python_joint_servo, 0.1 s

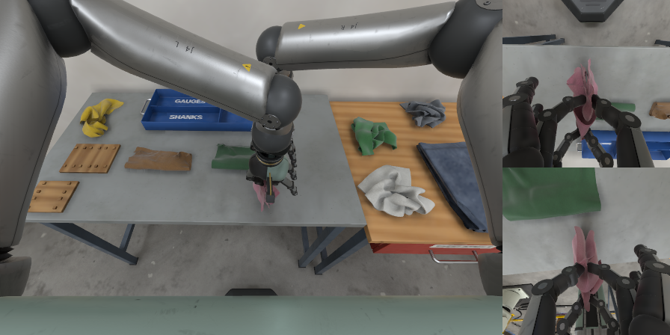R joints 106 12 -115 85 -72 26 -104, 530 -51 164, -16 2 -99, -7 -100 -1, 0, tips 0 -11 143, 23 78 145, 0 7 143, -23 77 145. L joints 111 3 -111 111 -66 5 102, 439 -42 164, 15 -1 -99, 8 100 0, 1, tips 0 12 144, 23 -78 145, 0 -7 144, -23 -77 145. Torso joints 813. Base. Head 0 54. Camera 129 0 669, 58 0 -82, 0 -100 0
right.servo_j([1.855, 0.211, -2.003, 1.488, -1.254, 0.461, -1.811])
right.gripper.move(0.000)
right.move_thumb(0.000, -0.011, 0.143)
right.move_index(0.023, 0.078, 0.145)
right.move_middle(0.000, 0.007, 0.143)
right.move_ring(-0.023, 0.077, 0.145)
left.servo_j([1.942, 0.046, -1.937, 1.929, -1.150, 0.080, 1.782])
left.gripper.move(0.001)
left.move_thumb(0.000, 0.012, 0.144)
left.move_index(0.023, -0.078, 0.145)
left.move_middle(0.000, -0.007, 0.144)
left.move_ring(-0.023, -0.077, 0.145)
torso.move(0.813)
base.move(0.000, 0.000, 0.000)
head.move(-0.001, 0.949)

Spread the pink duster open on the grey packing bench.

right.servo_j([1.846, 0.272, -1.973, 1.546, -1.261, 0.430, -1.686])
right.move_thumb(0.000, 0.000, 0.139)
right.move_index(0.023, 0.079, 0.145)
right.move_middle(0.000, -0.007, 0.137)
right.move_ring(-0.023, 0.078, 0.146)
left.servo_j([1.949, 0.065, -1.936, 1.954, -1.126, 0.075, 1.678])
left.gripper.move(0.000)
left.move_thumb(0.000, -0.001, 0.138)
left.move_index(0.023, -0.077, 0.145)
left.move_middle(0.000, 0.009, 0.137)
head.move(-0.003, 0.949)
